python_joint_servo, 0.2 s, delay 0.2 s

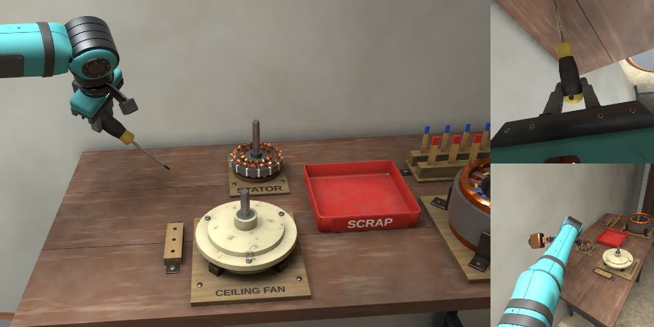R joints -48 -17 116 32 76 -133, 268 403 167, -32 42 -85, -16 -91 -39, 32. Camera 841 -394 639, -26 80 -53, 95 30 -3
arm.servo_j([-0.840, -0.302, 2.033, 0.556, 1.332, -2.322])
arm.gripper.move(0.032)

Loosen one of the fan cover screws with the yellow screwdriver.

arm.servo_j([-0.550, -0.154, 2.025, 1.030, 1.744, -2.179])
arm.gripper.move(0.022)
